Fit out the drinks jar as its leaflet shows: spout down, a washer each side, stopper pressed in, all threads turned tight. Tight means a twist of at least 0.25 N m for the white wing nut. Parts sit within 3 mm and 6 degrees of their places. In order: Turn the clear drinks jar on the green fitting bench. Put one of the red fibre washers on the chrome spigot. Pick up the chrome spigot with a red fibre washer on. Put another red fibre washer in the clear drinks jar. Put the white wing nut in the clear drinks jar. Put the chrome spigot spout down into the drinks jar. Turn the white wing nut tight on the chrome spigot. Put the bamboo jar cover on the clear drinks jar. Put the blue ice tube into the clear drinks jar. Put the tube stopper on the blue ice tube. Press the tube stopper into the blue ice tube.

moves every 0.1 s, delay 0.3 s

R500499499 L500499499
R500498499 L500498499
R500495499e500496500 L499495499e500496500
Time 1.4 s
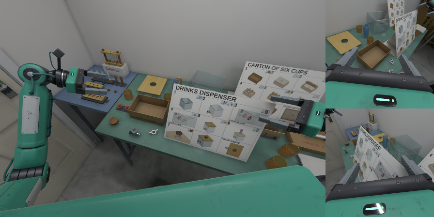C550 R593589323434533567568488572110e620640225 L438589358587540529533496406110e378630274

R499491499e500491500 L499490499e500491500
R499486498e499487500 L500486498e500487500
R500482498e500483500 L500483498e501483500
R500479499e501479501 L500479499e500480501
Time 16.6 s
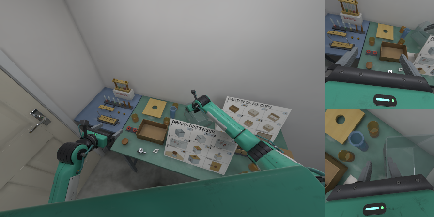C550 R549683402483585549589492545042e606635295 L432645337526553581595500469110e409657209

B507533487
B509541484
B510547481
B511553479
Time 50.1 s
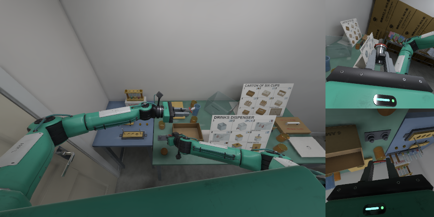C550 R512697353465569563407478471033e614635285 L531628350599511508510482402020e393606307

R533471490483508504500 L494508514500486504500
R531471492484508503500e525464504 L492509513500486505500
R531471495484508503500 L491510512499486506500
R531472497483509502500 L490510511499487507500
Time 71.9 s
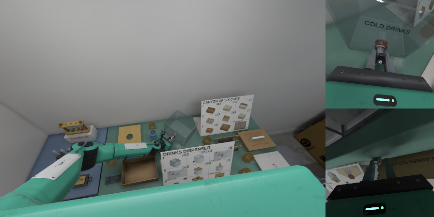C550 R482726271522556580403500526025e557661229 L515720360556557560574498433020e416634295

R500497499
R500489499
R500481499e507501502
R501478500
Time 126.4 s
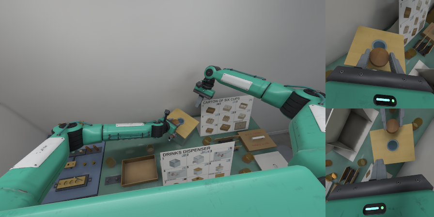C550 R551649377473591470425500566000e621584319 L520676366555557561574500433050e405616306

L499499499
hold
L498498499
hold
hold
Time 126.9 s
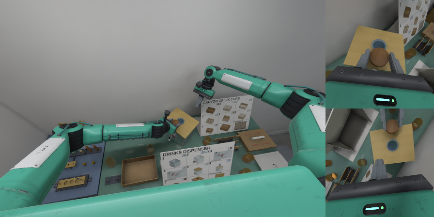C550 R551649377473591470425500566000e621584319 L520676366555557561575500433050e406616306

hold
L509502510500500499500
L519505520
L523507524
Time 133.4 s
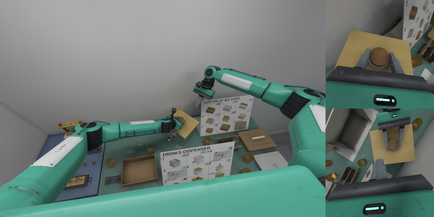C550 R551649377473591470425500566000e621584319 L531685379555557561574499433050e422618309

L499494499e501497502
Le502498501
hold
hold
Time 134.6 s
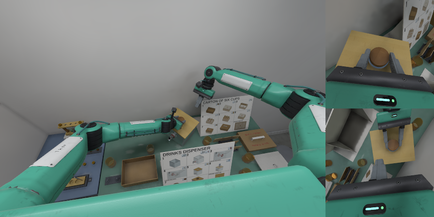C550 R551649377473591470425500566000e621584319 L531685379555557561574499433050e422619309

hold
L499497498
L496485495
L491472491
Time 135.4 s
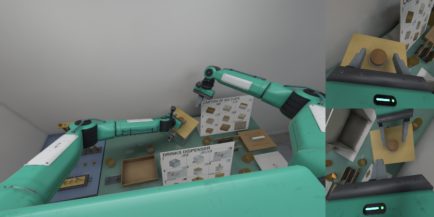C550 R551649377473591470425500566000e621584319 L528678376555557561575499433072e418616310

L475466473e467486495
L477468474
L486480484
hold
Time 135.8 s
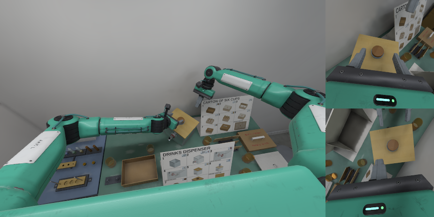C550 R551649377473591470425500566000e621584319 L519663366555557561575499433072e404608310

L500499499
hold
R499499499500500500540
R499498498500500500540
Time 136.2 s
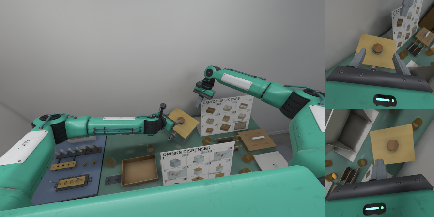C550 R552649377473591470425500566000e622584319 L515656361555557561575499433072e396604309

R499498498500500500540
R499499498500500500540
R499499499500500500528
hold
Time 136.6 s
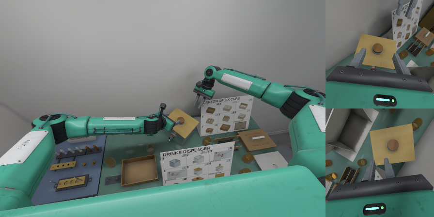C550 R552649377473591469425500566042e621584319 L515656360555557561575499433072e396604309

hold
hold
hold
hold
R498498498
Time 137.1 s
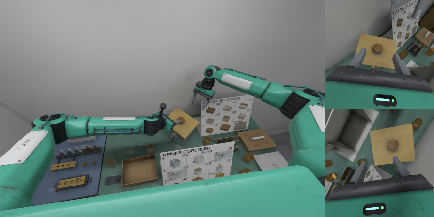C550 R552649377473591469425500566070e621584319 L515656360555557561575499433072e396604309

hold
hold
R499499498
hold
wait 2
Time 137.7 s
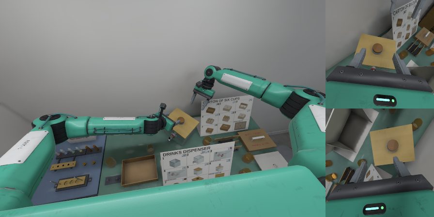C550 R551649377473591469425500566070e621584319 L515656360555557561575499433072e396604309

hold
hold
hold
hold
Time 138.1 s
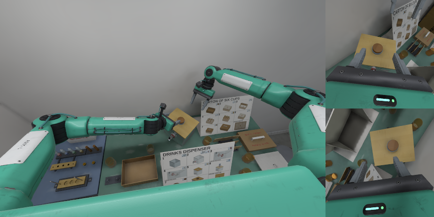C550 R551649377473591469425500566070e621584319 L515656360555557561575499433072e396604309

hold
hold
hold
hold
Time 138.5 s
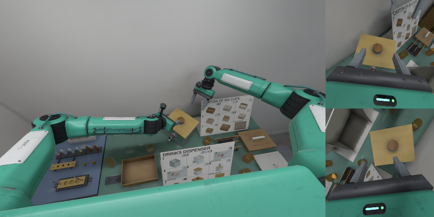C550 R551649377473591469425500566070e621584319 L515656360555557561575499433072e396604309

done
